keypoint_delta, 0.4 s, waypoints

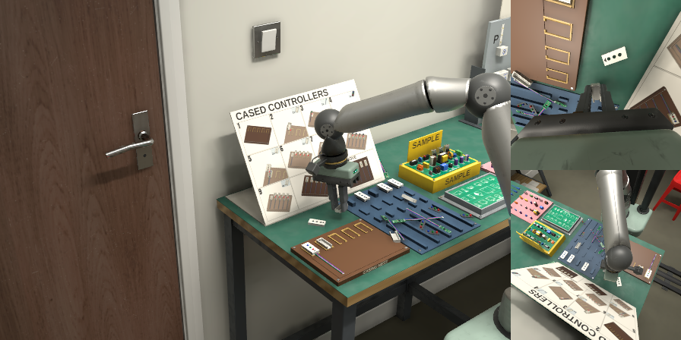R 198 821 1415, 13 99 -3, -80 13 59, 16. Camera 857, -1 45 89, 100 2 0

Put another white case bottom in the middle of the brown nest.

R503496459453503481502499501
